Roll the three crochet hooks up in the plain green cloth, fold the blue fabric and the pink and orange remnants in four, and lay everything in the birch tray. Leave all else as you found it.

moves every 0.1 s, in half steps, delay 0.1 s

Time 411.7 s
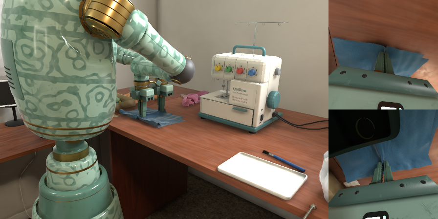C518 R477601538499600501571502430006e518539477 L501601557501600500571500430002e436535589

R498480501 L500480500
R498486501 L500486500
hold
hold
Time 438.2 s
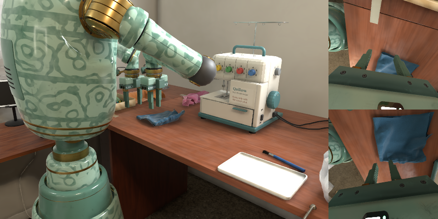C518 R492586519500600500570500571030e531537457 L468594544505600494570500572062e418528601

L478548521490500488500
L480540517492500491500
L486528512495500494500
R500500500 L494512505
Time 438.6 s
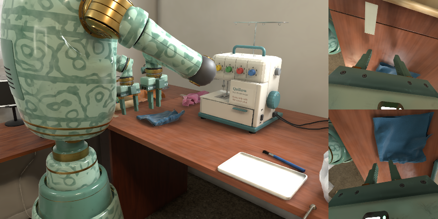C518 R492586519500600500570500571030e531537457 L465603548512599488570500571062e406532601

L498502501
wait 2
R496512501502498499522
R493526504
R490540503502500496500
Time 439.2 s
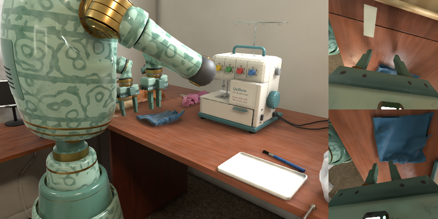C518 R491588519501600501570499572052e530539457 L464603548512599488570500572062e405532601

R490548503503500495500
R490554503505500496500
R491552502
R496540501
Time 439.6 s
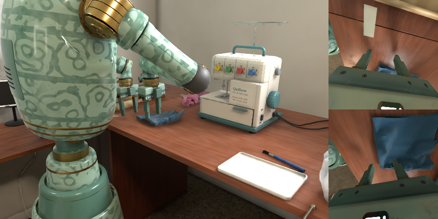C518 R489599520503600503570496571052e525546456 L464603548512599488570500572062e405532601

R498528501
R500514500
R500504500
hold
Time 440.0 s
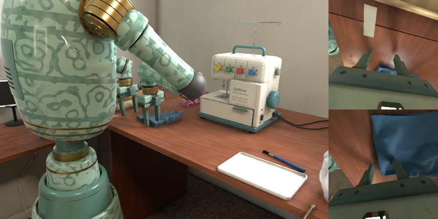C518 R489604520503600503570496571052e524548455 L464603548512599488570500572062e405532601

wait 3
R499500498
hold
hold
R500502500
hold
hold
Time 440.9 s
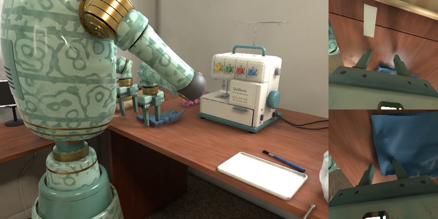C518 R489605520503600503570496571052e524548455 L464603548512599488570500572062e405532601

R499500498
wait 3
R500502500500500500496
R500504500
R501504502500500500496
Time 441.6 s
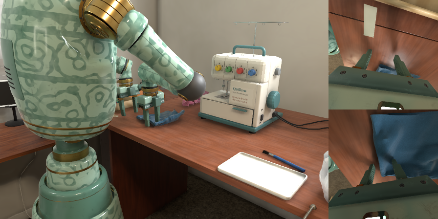C518 R489605520503600503570496571048e523549455 L464603548512599488570500572062e405532601

R503502503
R503500503500500500496
R503500503
R503500503500500500496
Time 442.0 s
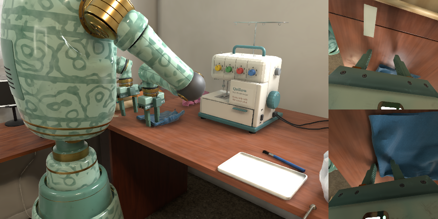C518 R489606521503600503570496571040e523549455 L464603548512599488570500572062e405532601

R503498503
R504498502500500500496
R504500502
R503500503500500500496
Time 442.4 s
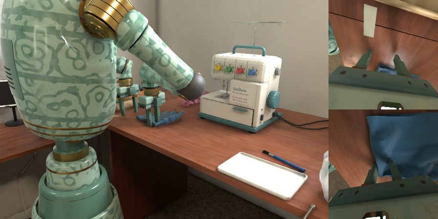C518 R490606522503600503570496571032e523549456 L464603548512599488570500572062e405532601

R504498505
R504498505500500500496
R503500503
R503500503500500500496
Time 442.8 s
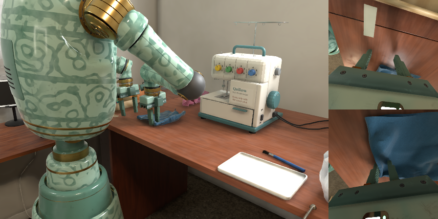C518 R491606523503600503570496571024e523548456 L464603548512599488570500572062e405532601

R503498503
R503498503500500500496
R503500503
R503500503500500500496
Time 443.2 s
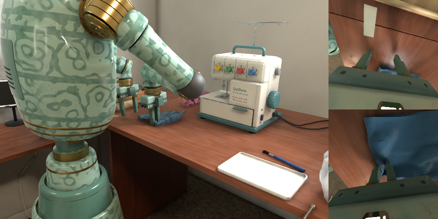C518 R492606523503600503570496571016e523548457 L464603548512599488570500572062e405532601

R503500503
R503498503500500500497
R503498503
R503500503502500499497
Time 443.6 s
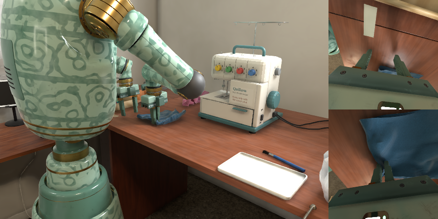C518 R492606524503600503570496571009e523548457 L464603548512599488570500572062e405532601

R503500503
R501500502500500500497
hold
hold
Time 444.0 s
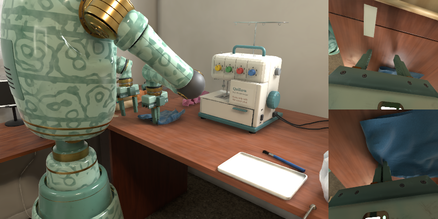C518 R493606525503600503570496571002e523548457 L464603548512599488570500572062e405532601

R500500500500500500506
hold
hold
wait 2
R500482497 L500486500499500498508
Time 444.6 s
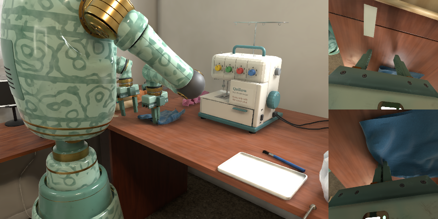C518 R493606525503600503570496571002e523548457 L464603548512599488570500572062e405532601

R502462496 L500472500
R505442493 L502456496
R507430489 L503446492
R510424484502500506500 L507444486497500497500
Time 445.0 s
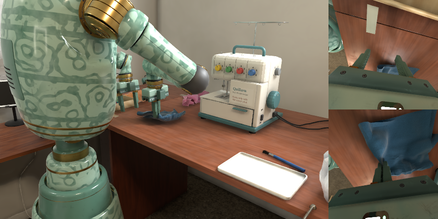C518 R494595523503600503570495571002e528542458 L465595547513598488570500572070e406528603

R512426480506500513500 L510450484496500495500
R512428474507500515500 L512452480493500495500
R515430471507500515500e529472454 L513452476493500495500
R517432467509500516500 L515456471495500494500
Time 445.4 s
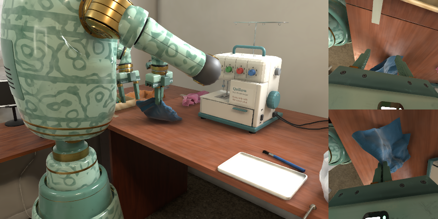C518 R497579518494599509570498571002e535534450 L467584543516597484570500572070e408524604

R519438463510500515500 L519458470495500494500
R522446455510500512500 L521462466493502495500
R527452451510498512500 L523466465494502492500
R530456446512498514500 L524470464494500492500
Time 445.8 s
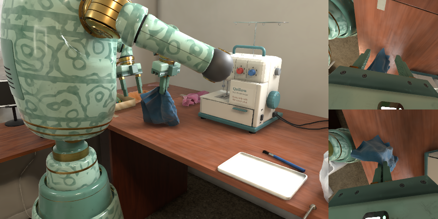C518 R502567509484597517570499571002e540529435 L472576536521596479570500571070e414522604

R528460447512500514500 L524472464495500494500
R523470456509500511500e497490429 L519478470496500495500
R517478470505500506500e495494454 L514486480496500495500
R507488486 L508492491
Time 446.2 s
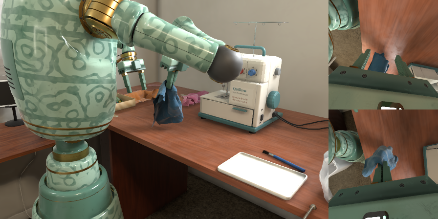C518 R507561500477594524570499572002e540527421 L476572530524594477570500571070e420522602

hold
R499500498
hold
hold
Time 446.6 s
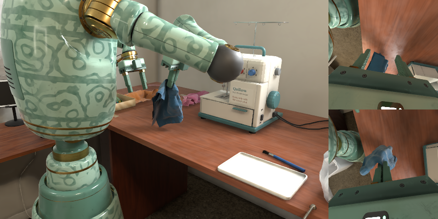C518 R507560499476594524570500571002e540526418 L476571530525594476570500571070e421522602

hold
hold
hold
hold
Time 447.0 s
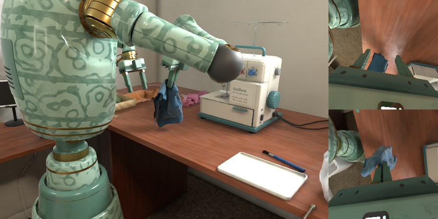C518 R507560499476594524570500571002e540526418 L476571530525594476570500571070e421522602

hold
hold
hold
hold
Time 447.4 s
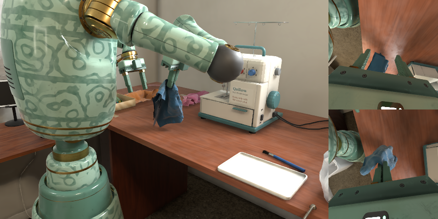C518 R507560499476594524570500571002e540526418 L476571530525594476570500571070e421522602

hold
hold
R492500506495500497500 L489500512501500502500
R485500516489500491500 L480500525503500503500
R477498525483500483500 L470500542503500503500
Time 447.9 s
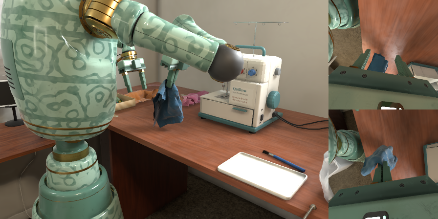C518 R506560501479596520570500571002e541525423 L474571532524594477570500571070e418521603

R471496527479500478500 L465500551504500505500
R469496529478500477500 L460500555504500505500
R471496530478500477500 L460500555505500506500
R469496529478500477500 L463502555505498506500
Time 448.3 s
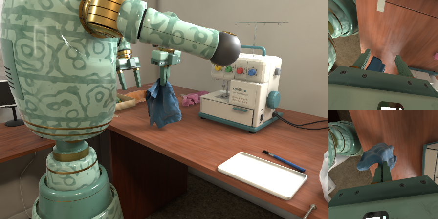C518 R500559507495600504570500572002e543516445 L466571544521596480570500571070e405517607

R469496529479500478500 L467504557505500506500
R466498531480500480500 L471510562504500505500
R462500532483500480500 L478514566504500505500
R460500534484500482500e457466592 L483518567505500506500
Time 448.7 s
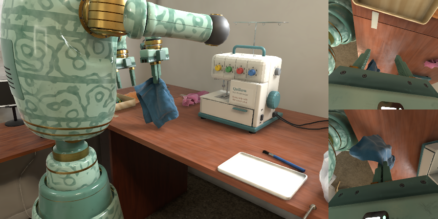C518 R493559513512599489570500571002e538505468 L461573557517597482570500571070e392514608

R460502534484500485500 L486520567505500506500
R462502532486500486500 L486520567507500505500
R463500531487500485500 L486518564505500503500
R468500524490500488500 L490514550504500505500
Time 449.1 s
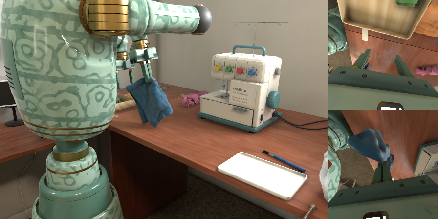C518 R486560520522595479570500572002e530500481 L458577570514598486570500571070e386512607

R477500517491500492500 L494510534
R491500508 L499504517503500500500
R497500503 L500500506
R499500498
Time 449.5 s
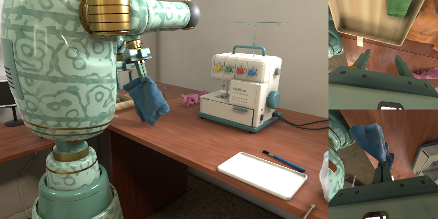C518 R482560523527593473570500572002e522496490 L457579576513598487570500571070e383511607

hold
hold
hold
hold
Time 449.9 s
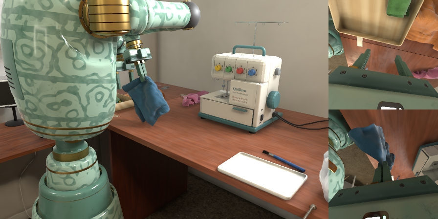C518 R482560523527593474570500572002e522497490 L457579576513598488570500571070e383511607

hold
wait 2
R507502505495500507500
R513504512490500513500
R520508520483502520500
